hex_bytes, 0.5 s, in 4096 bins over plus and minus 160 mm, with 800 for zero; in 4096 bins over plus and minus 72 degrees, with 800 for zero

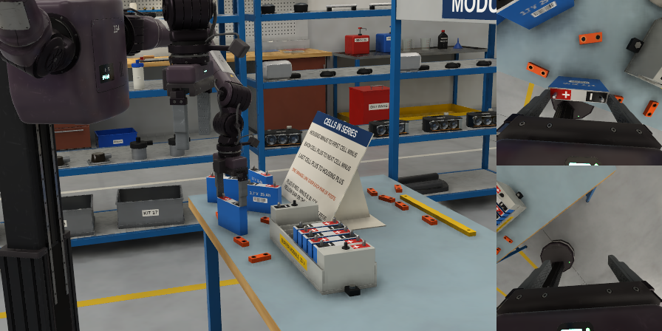R -99 221 1111, 0 100 0, -23 0 -97, 110. L -66 541 1809, 0 100 0, 55 0 -84, 110. Base. Camera 638, -1 24 97, 100 3 0

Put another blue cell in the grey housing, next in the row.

8008008008008008000008018037FB8008008005D1800800800
